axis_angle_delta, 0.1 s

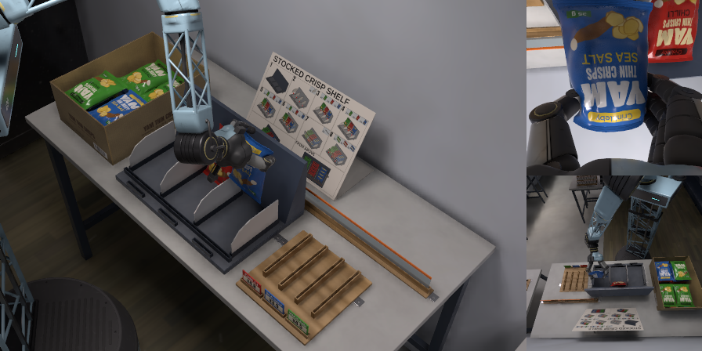R 742 37 225, 59 53 -61, -58 80 14, 76, tips 0 -52 176, 30 47 178, 0 48 178, -30 46 178. Base. Camera 553 -1256 1472, 11 69 -72, 99 -16 0

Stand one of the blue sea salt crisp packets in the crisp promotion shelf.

position: 0.5 -0.1 -3.9; rotation: 0.69 -0.71 0.13 0.5; gripper: 7.4; thumb: 0.0 0.2 0.0; index: 0.0 -0.2 0.0; middle: 0.0 -0.1 0.0; ring: 0.0 0.0 0.0
base: 0.0 0.0 0.0
